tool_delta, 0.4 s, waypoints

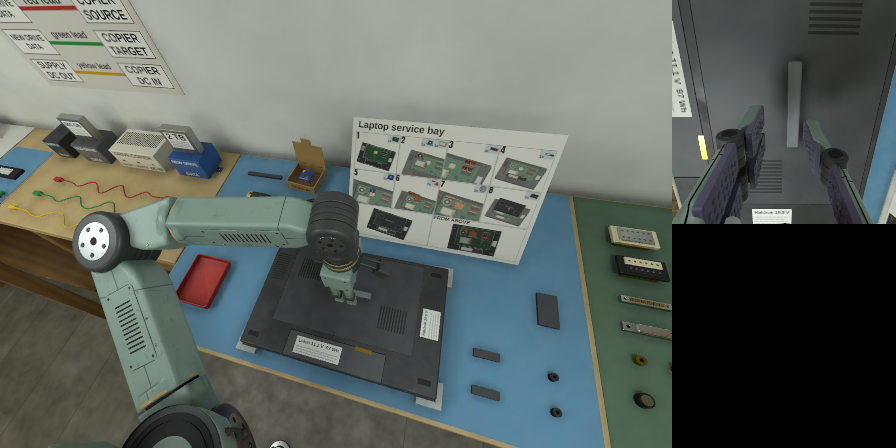R -46 596 234, 0 100 1, 27 -1 96, 34. Base. Camera 1562, -10 83 55, 99 12 0

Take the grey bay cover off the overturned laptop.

R504511545501499501496 B500500500
